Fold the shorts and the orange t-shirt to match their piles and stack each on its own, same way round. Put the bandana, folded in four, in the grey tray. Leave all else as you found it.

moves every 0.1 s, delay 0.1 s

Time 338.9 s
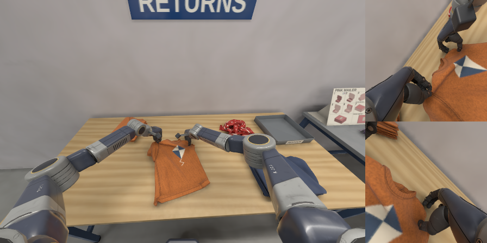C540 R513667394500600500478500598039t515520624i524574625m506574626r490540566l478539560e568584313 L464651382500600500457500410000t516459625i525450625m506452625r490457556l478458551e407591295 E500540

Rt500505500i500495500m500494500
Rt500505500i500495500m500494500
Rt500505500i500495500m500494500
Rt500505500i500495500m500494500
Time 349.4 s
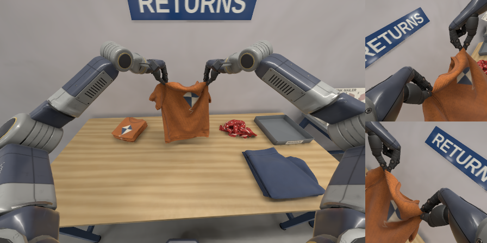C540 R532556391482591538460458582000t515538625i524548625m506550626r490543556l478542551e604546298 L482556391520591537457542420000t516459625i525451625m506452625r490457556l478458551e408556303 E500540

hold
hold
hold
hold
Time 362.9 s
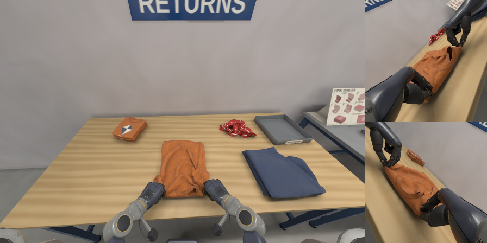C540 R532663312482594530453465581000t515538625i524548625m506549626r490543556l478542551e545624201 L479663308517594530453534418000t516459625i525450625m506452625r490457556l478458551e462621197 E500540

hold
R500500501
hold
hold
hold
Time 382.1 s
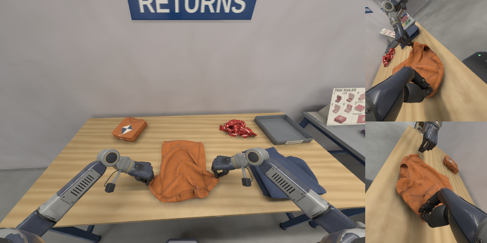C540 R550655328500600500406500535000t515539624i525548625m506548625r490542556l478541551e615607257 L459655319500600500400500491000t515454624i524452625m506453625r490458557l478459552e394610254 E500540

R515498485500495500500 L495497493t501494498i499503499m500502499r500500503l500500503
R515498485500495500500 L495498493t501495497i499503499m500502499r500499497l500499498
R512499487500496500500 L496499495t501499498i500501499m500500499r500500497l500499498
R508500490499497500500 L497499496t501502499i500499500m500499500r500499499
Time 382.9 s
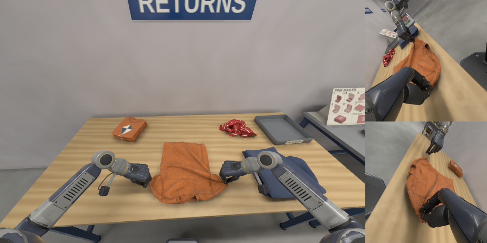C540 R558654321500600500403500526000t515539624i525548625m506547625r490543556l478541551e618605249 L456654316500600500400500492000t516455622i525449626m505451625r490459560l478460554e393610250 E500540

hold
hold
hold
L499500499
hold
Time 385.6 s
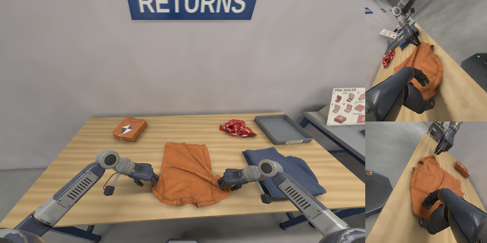C540 R561664316500600500402500521035t515522624i524572626m506572625r490540564l478539556e616607243 L461653316500600500400500492041t515481625i523425625m506425625r490460566l479461559e394610253 E500540

Ri500499500m500499500l500500502
hold
Rl500500502
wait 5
R500490499t500497500i500503500m500503500e504494503 L508499500
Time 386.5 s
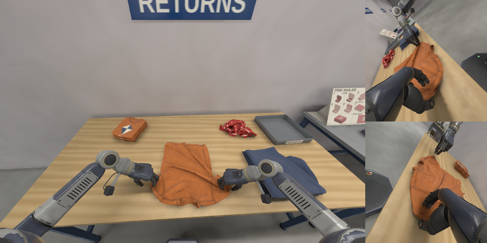C540 R561664316500600500402500521036t515522624i524572625m506572625r490540566l478539560e616607243 L461653316500600500400500492041t515481625i523425625m506425625r490460566l479461559e394610253 E500540

R500480499500499500500e507490504 L516499501
R500475499500497500500e507489506 L523499502
R498475499500497500500 L527500502
R491484501500497500500 L527500502
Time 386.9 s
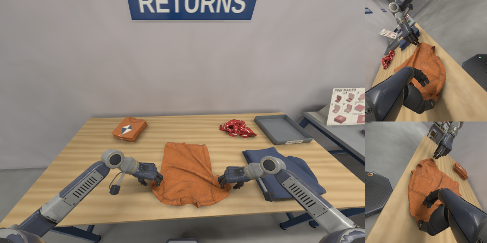C540 R561657316500600500402500519041t515519624i524575625m506575625r490540566l478539560e619604244 L467653317500600500400500492041t515481625i523425625m506425625r490460566l479461559e395611257 E500540

R483494503500497500500 L524500503
R471500505500497500500 L522501503
R461501506500497500500 L520502503
R456501507500497500500e491505533 L518502502
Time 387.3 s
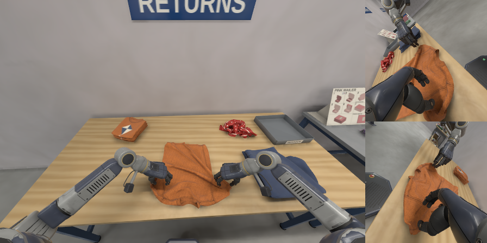C540 R554653317500600500401500514041t515519624i524575625m506575625r490540566l478539560e618604251 L478654318500600500400500492041t515481625i523425625m506425625r490460566l479461559e399612264 E500540

R456501507501497500500e489504534 L516503502
R465501505501498500500e489504527 L513503501
R475504502500498501500e490504518 L509505500
R486513498 L506513496
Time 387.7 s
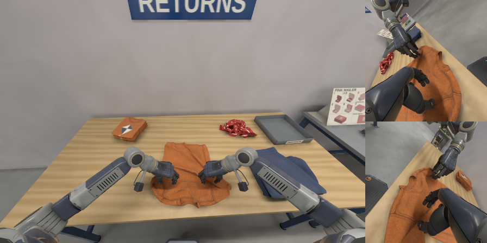C540 R536654320501600500401501510041t515519624i524575625m506575625r490540566l478539560e614606264 L485655319500600500400500492041t515481625i523425625m506425625r490460566l479461559e403613269 E500540

R494522494 L504520493
R498524493501500500500 L501521493e502506493
R499520494 L500518494
R500512496 L500510497
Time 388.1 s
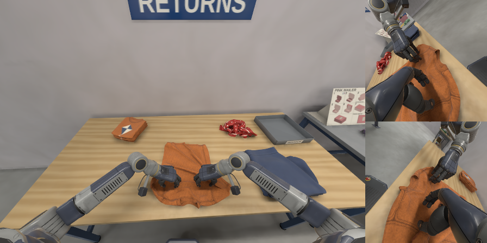C540 R532662319500600500400500509041t515519624i524575625m506575625r490540566l478539560e611609264 L487662318500600500400500492041t515481625i523425625m506425625r490460566l479461559e404616267 E500540

L500503498
L500500499
hold
hold
R500499496 L500499495
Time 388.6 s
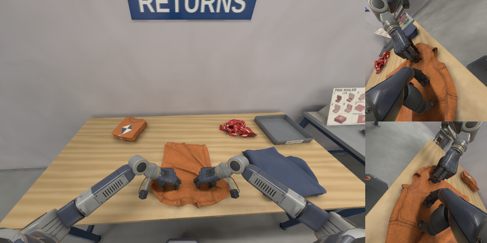C540 R532665318500600500400500509041t515519624i524575625m506575625r490540566l478539560e610611263 L487665317500600500400500491041t515481625i523425625m506425625r490460566l479461559e404617266 E500540

R500500491 L500500491
R501500486 L499500486
R501500483 L499500483
R501500481 L499500481
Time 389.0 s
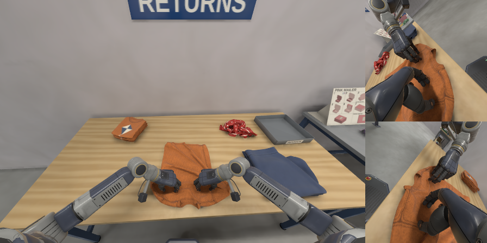C540 R532665315500600500400500509041t515519624i524575625m506575625r490540566l478539560e611611260 L487665314500600500400500492041t515481625i523425625m506425625r490460566l479461559e404617263 E500540

R500500481 L499500481
R501500482 L498500481
R501500482 L498500481
R501500481 L498500482
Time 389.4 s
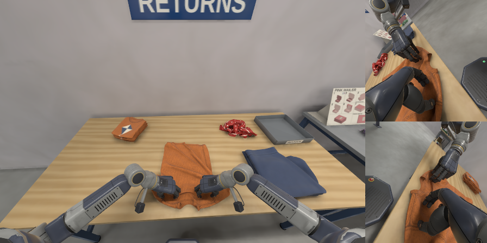C540 R532665307500600500400500509041t515519624i524575625m506575625r490540566l478539560e613611253 L487665306500600500400500491041t515481625i523425625m506425625r490460566l479461559e402618257 E500540

R501499481 L498500482
R502499481 L498500481
R502500481 L498500480
R502500480 L498499480
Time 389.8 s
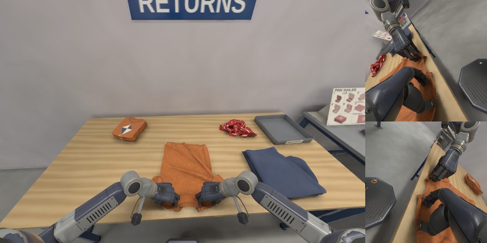C540 R533665299500600501400500509041t515519624i524575625m506575625r490540566l478539560e615610247 L486666298500600500400500491041t515481625i523425625m506425625r490460566l479461559e400617251 E500540

R502499481 L498499481
R502497487 L497498487
R503495495 L496496495
R504491499 L496491499500501500500
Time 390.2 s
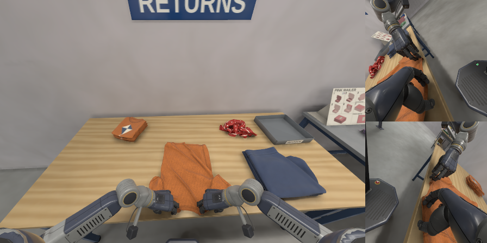C540 R534665292500600501400500509041t515519624i524575625m506575625r490540566l478539560e616607241 L485665291500600500400500491041t515481625i523425625m506425625r490460566l479461559e397614246 E500540

R505487500 L495486500
R505482499 L495481499
R505478498 L494479499
R505481498 L495481498
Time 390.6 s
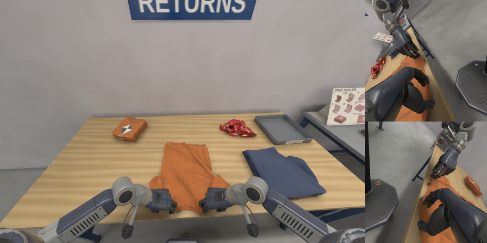C540 R536659292500600500400500509041t515519624i524575625m506575625r490540566l478539560e618605240 L483660291500600500400500492041t515481625i523425625m506425625r490460566l479461559e395612246 E500540

R504486499 L496485499
R502492500 L498492499
hold
hold
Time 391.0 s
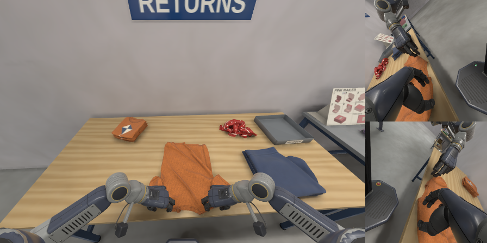C540 R538653292500600500400500509041t515519624i524575625m506575625r490540566l478539560e620602240 L481653291500600500400500492041t515481625i523425625m506425625r490460566l479461559e393610247 E500540

hold
R505495502500502500500 L494495503500498500500
R511490507500504500500 L487490508500496500500
R517485511500506500500 L480485513500494500500
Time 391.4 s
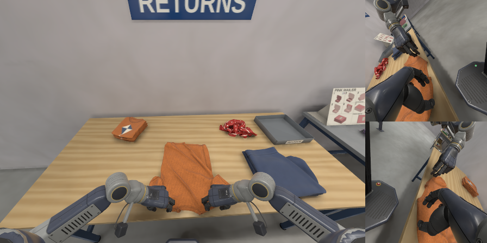C540 R538652293500600500401500510041t515519624i524575625m506575625r490540566l478539560e620602240 L480653292500600500400500491041t515481625i523425625m506425625r490460566l479461559e393610246 E500540

R522482514500508500500 L474482516500492500500
R524480516500508500500 L471480517500491500500
R524480516500508500500 L471480518500491500500
R524480517500509500500 L472480518500492500500
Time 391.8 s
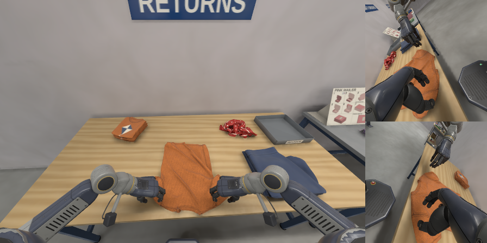C540 R547645299500600500402500520041t515519624i524575625m506575625r490540566l478539560e622598237 L470645298500600500402500480041t515481625i523425625m506425625r490460566l479461559e390606243 E500540

R523481516500509500500 L473481518500492500500
R519484512500507499500 L477485514500493501500
R514489508500504499500e504491501 L484489509500495501500
R507494504500502500500e503493501 L492494504
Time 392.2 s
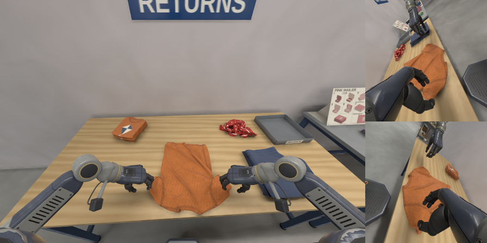C540 R557637306500600500405500533041t515519624i524575625m506575625r490540566l478539560e624595236 L458637306500600500405500469041t515481625i523425625m506425625r490460566l479461559e387602241 E500540

L497498501
hold
hold
R498500508500502500500 L503500508500497500500
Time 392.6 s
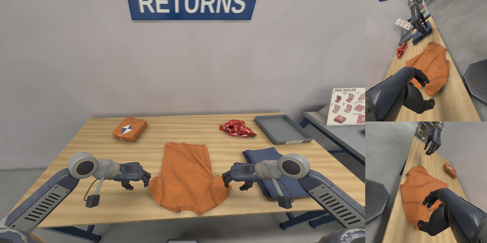C540 R559636307500600500406500534041t515519624i524575625m506575625r490540566l478539560e624593236 L456636307500600500406500467041t515481625i523425625m506425625r490460566l479461559e387601241 E500540

R495500518500505500500 L506500518500495500500
R492500530500508500500 L510499528500493500500
R491499537500510500500 L512499535501490500500
R490499539501510500500 L513500538501489500500
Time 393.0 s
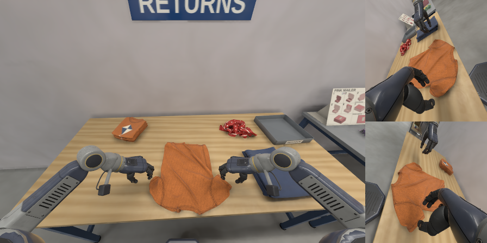C540 R556636317500600499409500542041t515519624i524575625m506575625r490540566l478539560e624594244 L459636317500600500409500459041t515481625i523425625m506425625r490460566l479461559e387602249 E500540

R489499538501511500500e496498535 L513499538501489500500
R489499537501511500500e495496535 L513499537501489500500
R489499536501511500500e493497534 L513499536501489499500
R489499536501511500500 L513499536501489500500
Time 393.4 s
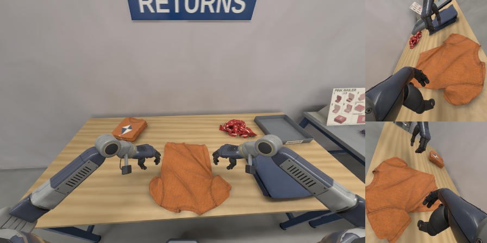C540 R552636334500600499417500556041t515519624i524575625m506575625r490540566l478539560e623594259 L465636334500600500417500444041t515481625i523425625m506425625r490460566l479461559e391602264 E500540

R489499535501511500500 L513499537501489500500
R490499535501511500500 L513499536501489500500e514494531
R490500534501511500500 L513500535501489500500e514493529
R489502533501511500500 L513502534501489500500e516494528
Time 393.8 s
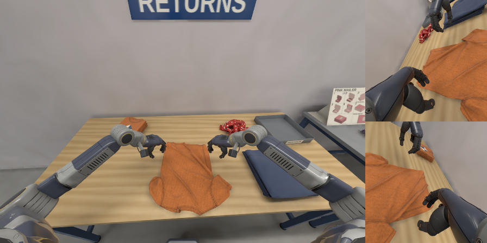C540 R547636350500600500428500569041t515519624i524575625m506575625r490540566l478539560e618593273 L471636350500600500427500431041t515481625i523425625m506425625r490460566l479461559e396600278 E500540

R488506532501511500500 L513505534500489500500
R488509532501511500500 L513509534501489500500
R489513531500511500500e481499525 L512513534501489500500
R489517531500511500500 L513517533501488500500
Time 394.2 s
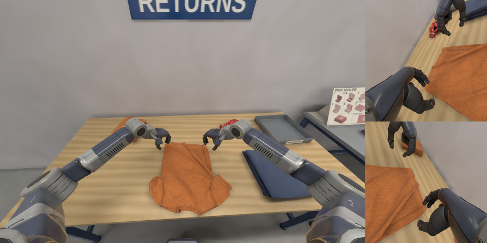C540 R542639364500600500440500580041t515519624i524575625m506575625r490540566l478539560e611592284 L477639365500600500440500420041t515481625i523425625m506425625r490460566l479461559e404598289 E500540

R489520530501511499500 L513519533501488500500
R488522529501512500500 L513522532501489500500
R489522527501511500500 L512523530501489500500e528499518
R491519522501509500500 L509519524501491500500
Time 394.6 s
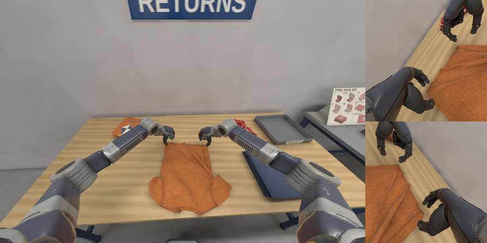C540 R537648378500600499455501589041t515519624i524575625m506575625r490540566l478539560e601594294 L483648380500600499454499411041t515481625i523425625m506425625r490460566l479461559e416599298 E500540

R493513515501507500500 L506513517501494500500
R497507507 L503506508501496500500
hold
hold
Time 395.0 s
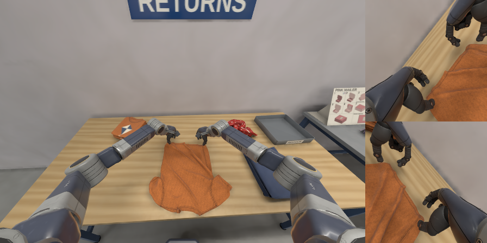C540 R535653384500600500463500593041t515519624i524575625m506575625r490540566l478539560e594595298 L485653386500600500462500407041t515481625i523425625m506425625r490460566l479461559e424598302 E500540

R500499498 L500500499
L500500499
Rt500502500i500498500m500497500 L500499497500501500500t500499499i500499500
R500499499500501500500t500508499i500496499m500497499r500500499l501500499 L499496489500503500500t500495499i500501500m500502500
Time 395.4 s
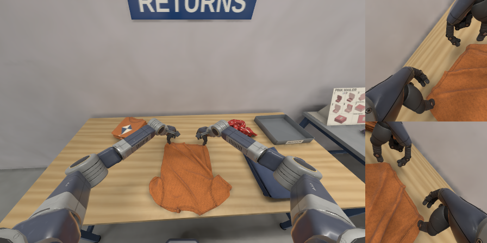C540 R535653384500600500462500593041t515519624i524575625m506575625r490540566l478539560e594596298 L485653386500600500462500408041t515481625i523425625m506425625r490460566l479461559e424598302 E500540

Rt500502500i500498500m500498500r500501500l501500500 L498493480500506500500t500499500m500501500
R500499498500502500500t500509498i499496499m500496499r500501499l500500499 L497489469500509500500t500496500i500502500m500502500
R501500498500503499500t500498501i500501501m500500501r499500500l500499500 L498486460500512500500t500502500i500500501m500499500e476503483
R502500498500504499500t500497501l500499500 L498486457500514500500e476502482
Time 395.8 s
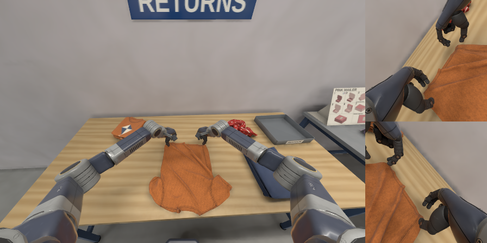C540 R535653384500600500465500594030t515526623i523571625m506571625r490541566l479539559e594596298 L485649376500600500452500412036t515478624i523426625m506427625r490460566l479461559e418600298 E500540

R501500499501503500500r500500501l500500501 L498487459500514500500e479502483
R501500499501503500500l500501500 L499488461499514500500e482502484
R502500499500504500500 L499489462499514500500e484500485
R502501498500503500500 L499491463499514500500e485500486
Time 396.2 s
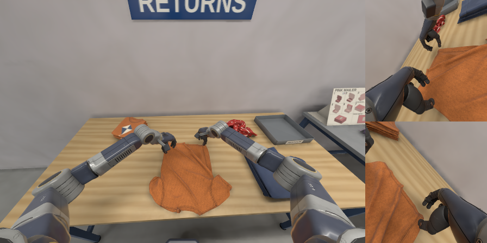C540 R536654384501600500470500595036t515522625i524573626m506572626r490540566l478539560e594596298 L484644359500600501435501424040t515480624i523426626m506426625r490460566l479461559e408602290 E500540

R501501498500503500500 L499493465499514500500e487500487
R501501498500503500500 L499495467499513500500e489500488
R501500499500503500500 L500496470499513500500
R502501498500504500500 L504498471499514500500
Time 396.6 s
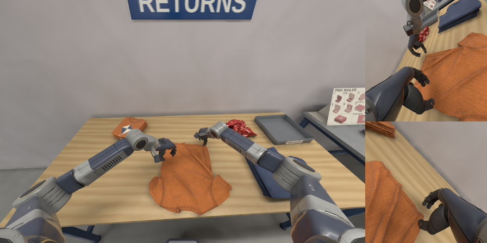C540 R536654384500600500474500597036t515522625i524573626m506572626r490540566l478539560e594597298 L484641345500600501421501438040t515480624i523426626m506426625r490460566l479461559e402602283 E500540

R501501498500504500500 L508500472500513500500
R501502498500503500500 L515501472500513500500
R501502498500503500500 L523501472500513500500
R502502498500503500500e500499501 L530501473500513501500e511499514
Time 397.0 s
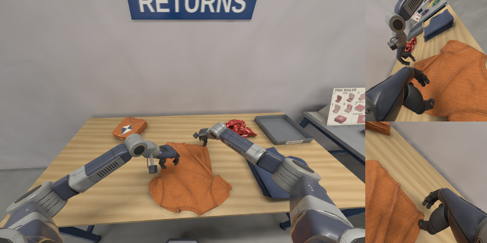C540 R537655383500600500479500598036t515522625i524573626m506572626r490540566l478539560e594597298 L489641333500600501410501456040t515480624i523426626m506426625r490460566l479461559e400603280 E500540

R502502497500503500500 L535502474499512501500e515498519
R502502498500504500500 L539502477499512500500e520500521
R501504497500504500500 L541502478500513499500e524501522
R501504498501503500500 L541502481500513499500
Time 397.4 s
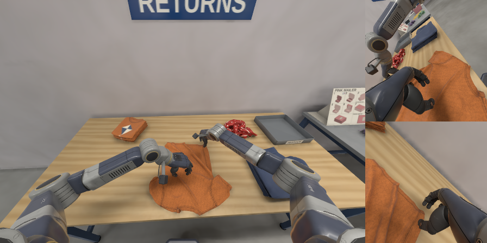C540 R537657383500600500485500599036t515522625i524573626m506572626r490540566l478539560e594598297 L504643323500600500404500473040t515480624i523426626m506426625r490460566l479461559e407603287 E500540

R501503498501503500500 L540502484500512500500
R500503498500503500500 L538503488500511500500
R500503498 L536503491501509499500
R500504499500501500500 L535504492501507499500e529497516
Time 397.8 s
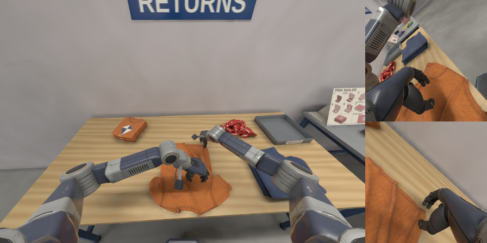C540 R538658382500600500489500599036t515522625i524573626m506572626r490540566l478539560e593599297 L521644317499600500400499491040t515480624i523426626m506426625r490460566l479461559e419603297 E500540

R500504499 L534505493500505500500
R500505499500501500500 L534507494500504500500
R500505499 L535508495500504499500
R500506499 L536509495500505499500
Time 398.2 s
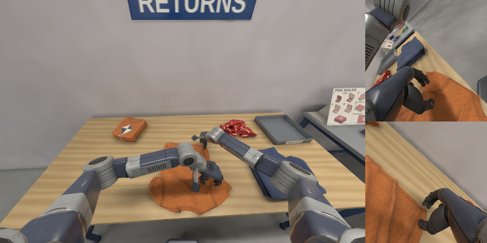C540 R538661382500600500491500600036t515522625i524573626m506572626r490540566l478539560e592600296 L537647314499600500400499499040t515480624i523426626m506426625r490460566l479461559e433602304 E500540

R500506499 L537509495500505499500e535497508
R499506499 L537510496501504500500
R499506499500501500500 L536510497501504499500
R500505499 L529509498501504499500
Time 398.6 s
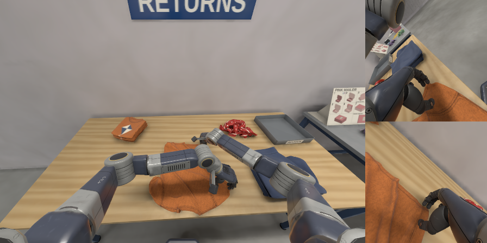C540 R538663382500600500491500600036t515522625i524573626m506572626r490540566l478539560e592601296 L553651313499600500400499506040t515480624i523426626m506426625r490460566l479461559e449601307 E500540

R499503499 L520506498
R499501498 L510502499
hold
R499499499
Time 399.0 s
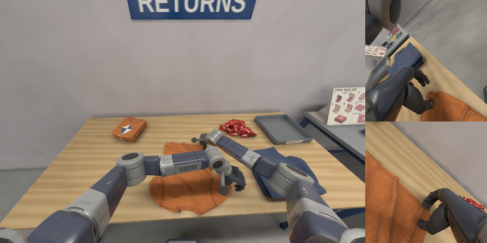C540 R538665382500600500491500600036t515522625i524573626m506572626r490540566l478539560e591602296 L561653313500600500400500509040t515480624i523426626m506426625r490460566l479461559e458601307 E500540

hold
L499500499500501500500
hold
hold
